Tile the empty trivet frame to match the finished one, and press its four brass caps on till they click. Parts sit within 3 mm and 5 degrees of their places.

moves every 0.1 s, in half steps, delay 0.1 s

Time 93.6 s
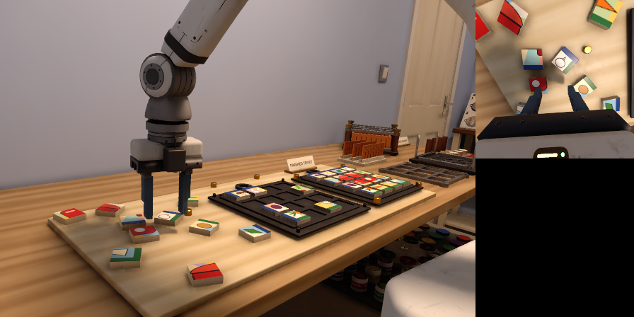C513 R466566403501600500586499551052e523439373

R481514489
hold
R500500500
hold
hold
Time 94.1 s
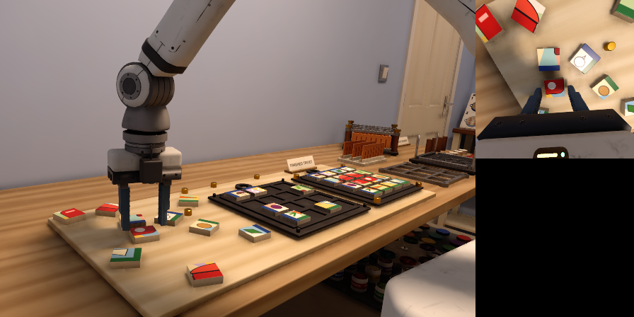C513 R460569400500600500588500548052e519443372

hold
R500510500
R499520502
R499522502
R500514500500500500480
R501506498
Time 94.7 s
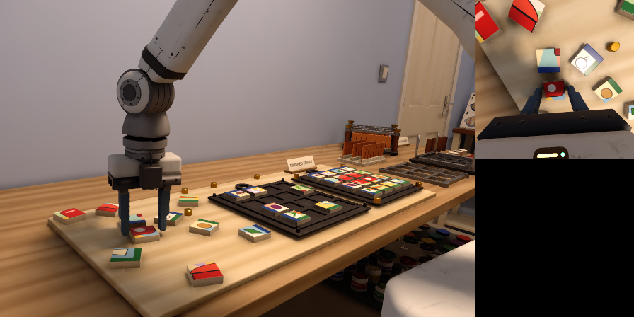C513 R460572401500600500588500548052e518445372

hold
hold
hold
hold
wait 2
R500484500
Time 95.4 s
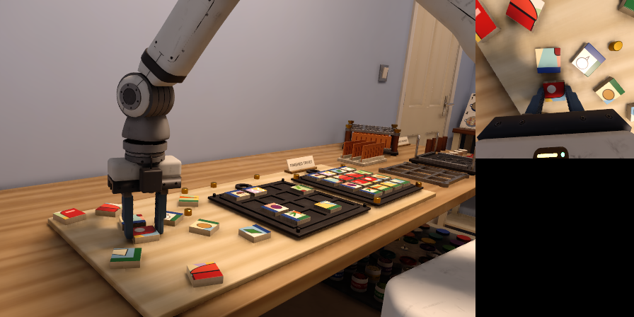C513 R460573400500600500588500548041e517445372

R505468504500498500500
R524456515500496500500
R551458530500496500500
R581468553500494500500
R605482570501490498500
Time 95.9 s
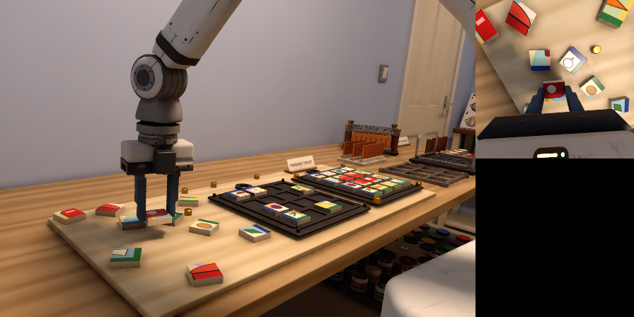C513 R467565404499600500586500550041e523440372

R619492577501488498500
R621498578501490498500
R622500576501490498500
R621500578501490498500
R621500578501488498500
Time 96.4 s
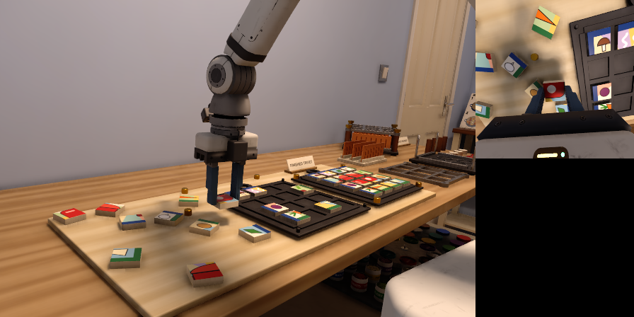C513 R496563423500600500581500558041e538433382

R621498578501488498500
R621500578501488498500
R619500577501490498500
R610506572500492500500
R595508562503492499500
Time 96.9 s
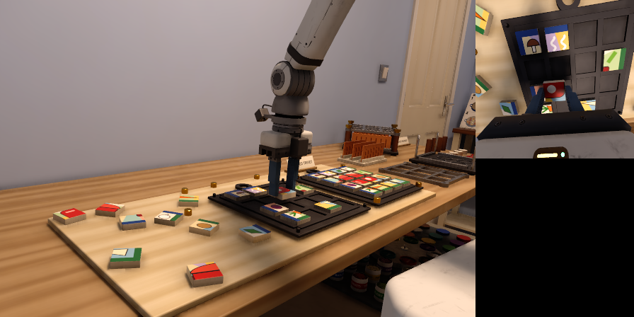C513 R526563442500600499575500566041e553431392

R569512545503494499500
R541510527501496498500
R519514513
R507518505
R500520500
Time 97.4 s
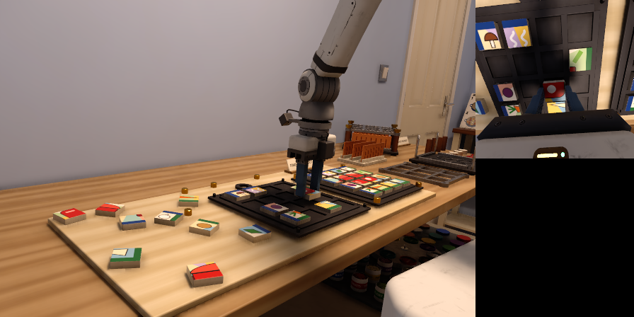C513 R539566450500600500573500568041e561433398

R500516500
R500510500
R500506500500500500510
R500504500500500500504
R500502500
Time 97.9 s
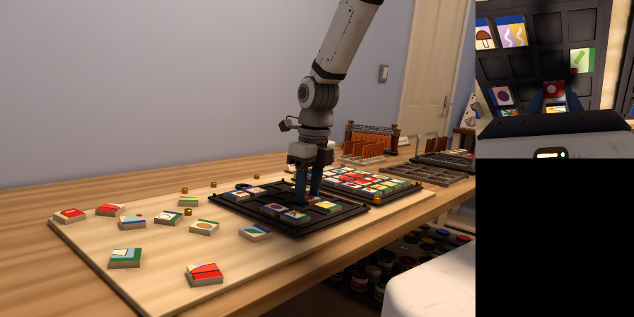C513 R539570450500600500573500568041e560434400

hold
hold
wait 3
R500486500
R497474497502498501500
R477470481502494501500
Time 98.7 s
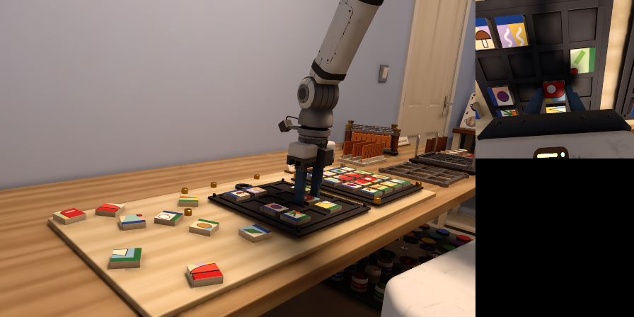C513 R539569450500600500573500568045e560434400

R452474462500488500507
R417484440498480499500
R395490423500474500500
R382496413500470500500
R380498412499470502500
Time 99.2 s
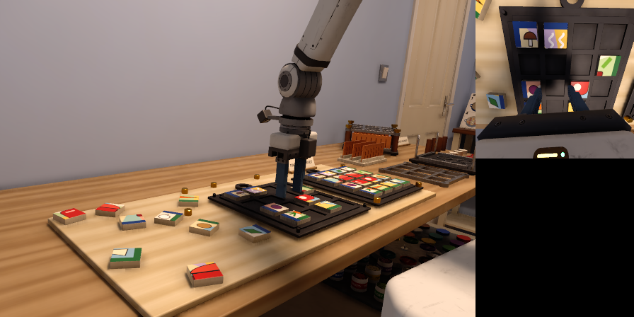C513 R524564440500600500564500577052e554430391

R380500412499470502500
R384502413499470502500
R392512420500472500500
R407522432500476500500
R433528449497484501500
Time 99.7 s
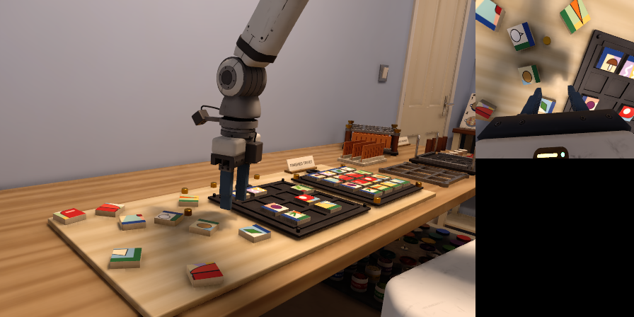C513 R495564418500600501542499591052e539432380

R458522469497490501500
R481514487
hold
hold
R500498500
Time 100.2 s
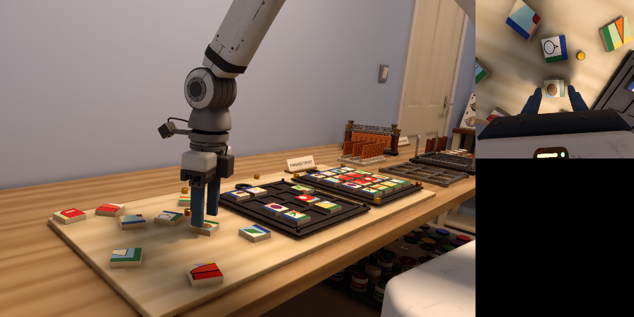C513 R485569411500600500534500594052e531436378

hold
hold
R500510500
R500518500
R500520500
R500514500500500500480
